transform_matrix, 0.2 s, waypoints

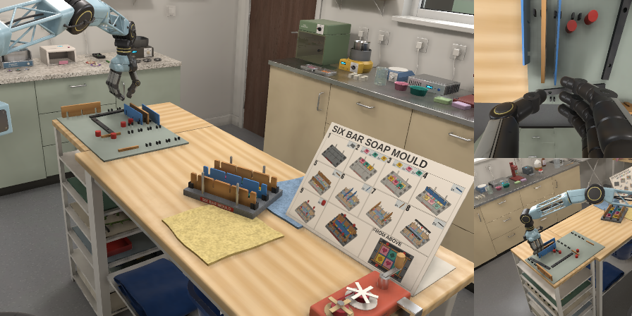R 939 286 99, -4 1 -100, -94 33 4, 23, tips 0 -24 176, 30 22 178, 0 22 178, -30 22 178. Camera -442 -1201 681, 77 49 -40, 55 -83 5
matrix: -0.325 -0.945 -0.045 0.939 -0.946 0.325 0.006 0.286 0.009 0.044 -0.999 0.099; gripper: 0.023; thumb: 0.000 -0.024 0.176; index: 0.030 0.022 0.178; middle: 0.000 0.022 0.178; ring: -0.030 0.022 0.178

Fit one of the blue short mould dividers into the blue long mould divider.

matrix: -0.327 -0.944 -0.035 0.940 -0.945 0.327 0.009 0.286 0.003 0.036 -0.999 0.089; thumb: 0.000 -0.025 0.176; ring: -0.030 0.021 0.178
